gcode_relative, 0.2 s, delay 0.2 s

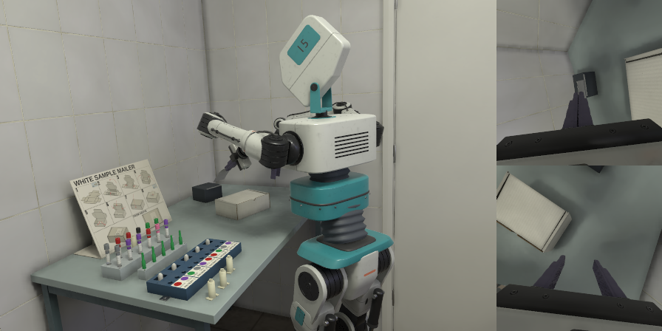R 567 -168 137, 8 12 -99, 58 -81 -5, 70. L 676 40 195, 85 -2 -53, -53 -11 -84, 0. Base. Camera -904 989 559, 81 -55 -19, -57 -82 -6

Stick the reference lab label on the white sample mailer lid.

T2 G91 G1 X-52.9 Y-4.7 Z-0.9 A-0.2 B-0.3 C-0.3 S0.4
